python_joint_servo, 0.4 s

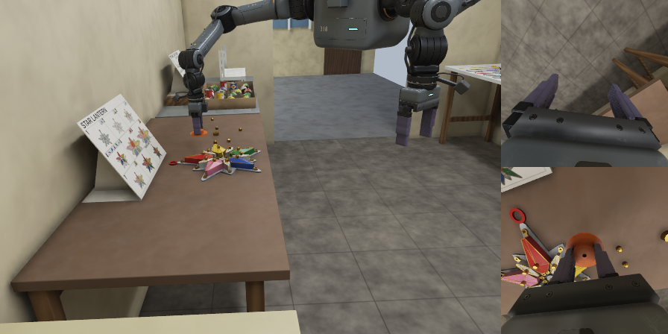R joints 79 59 -110 87 -61 -5 -22, 462 -416 96, 0 0 -100, -64 -77 0, 37. L joints -5 108 -17 129 -62 1 37, 300 450 244, 0 0 -100, 100 0 0, 94. Torso joints 666. Base. Camera 1136 923 545, -53 -75 -39, -81 59 -4
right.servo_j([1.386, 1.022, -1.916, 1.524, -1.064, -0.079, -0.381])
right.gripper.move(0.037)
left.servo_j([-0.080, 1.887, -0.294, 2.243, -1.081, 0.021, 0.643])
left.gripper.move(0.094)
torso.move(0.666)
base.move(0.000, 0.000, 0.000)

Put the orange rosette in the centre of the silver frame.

right.servo_j([1.415, 0.854, -1.957, 1.655, -1.068, -0.144, -0.735])
right.gripper.move(0.000)
left.servo_j([-0.079, 1.888, -0.296, 2.244, -1.080, 0.021, 0.643])
